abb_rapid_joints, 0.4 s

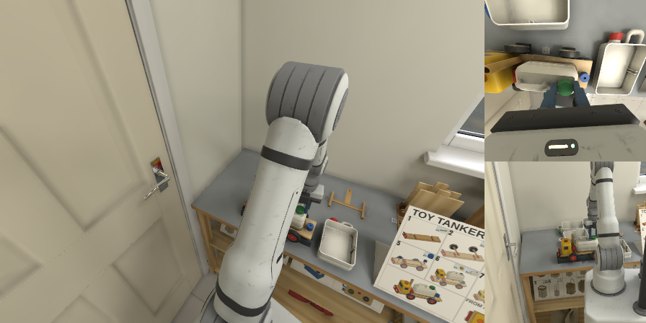R joints 82 24 121 0 35 168, 122 -437 909, 0 0 -100, -94 -34 0, 31. Torso joints 491. Base. Head -51 39. Camera -22 83 1534, 49 -60 -63, -78 -63 0
MoveAbsJ [82.1,23.7,120.9,0.4,35.3,167.6], vmax, fine, tool0;
g_MoveTo 30.6;
Set_torso [490.8];
Set_base [0.0,0.0,0.0];
Set_head [-50.9,39.0];

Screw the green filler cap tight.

MoveAbsJ [82.0,23.8,120.8,0.3,35.5,167.0], vmax, fine, tool0;
g_MoveTo 40.6;
Set_base [0.1,0.0,0.0];
